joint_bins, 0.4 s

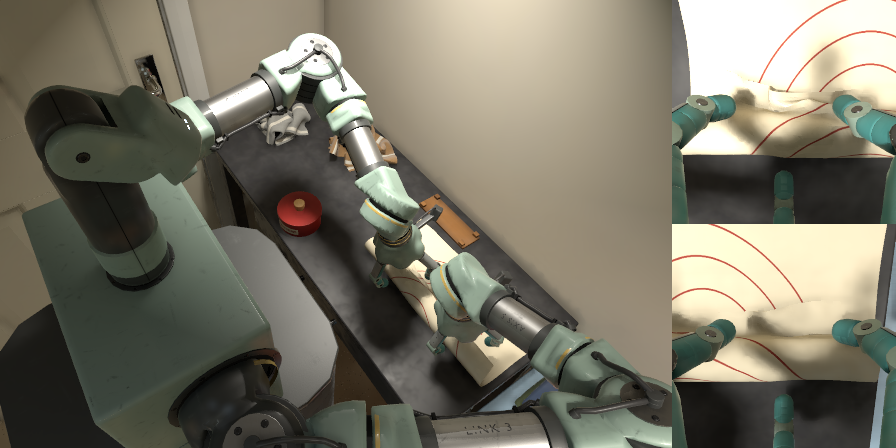R joints 95 35 -117 123 -141 81 12, 458 -146 888, 28 1 -96, -47 -87 -14, 85, tips 0 -51 146, 44 25 146, -43 25 147. L joints 92 15 -112 114 -140 88 20, 456 22 888, 28 0 -96, 49 -86 14, 86, tips 0 51 147, 44 -25 147, -44 -26 147. Torso joints 390. Base. Camera 36 -342 1732, 34 50 -80, 84 -55 2

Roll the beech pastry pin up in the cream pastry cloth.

123 127 127 123 125 125 128 153 128 128 128 128 128 128 128 128 128 124 127 126 123 125 125 127 154 128 128 128 128 128 128 128 128 128 128 128 128 128
